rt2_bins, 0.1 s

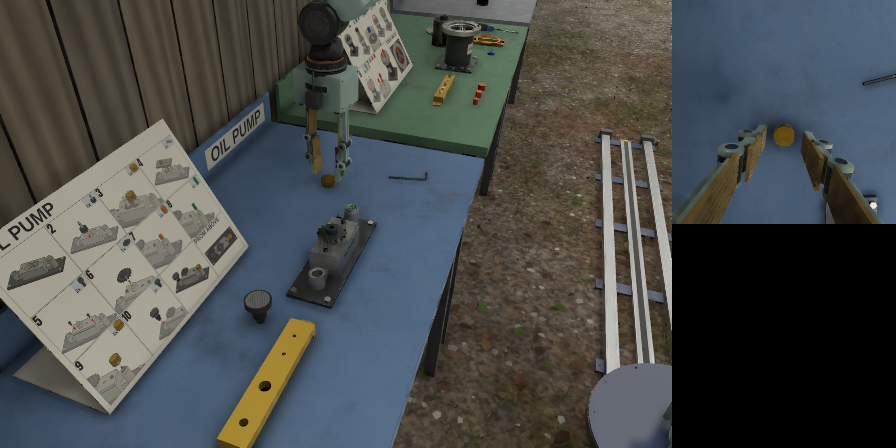R 986 23 51, 0 0 -100, -99 17 0, 54. Camera 581 1038 700, 28 -75 -60, -94 -35 -1

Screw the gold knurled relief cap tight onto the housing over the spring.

0 128 128 123 128 128 128 177
